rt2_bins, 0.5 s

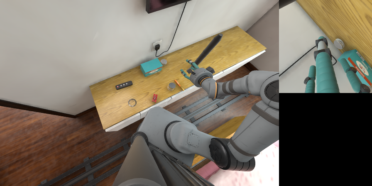R 529 97 731, 72 47 -52, -31 -45 -84, 71. Base. Camera -11 196 1293, 32 18 -93, 49 -87 0

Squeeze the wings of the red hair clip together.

0 52 171 98 113 197 141 139 128 128 128
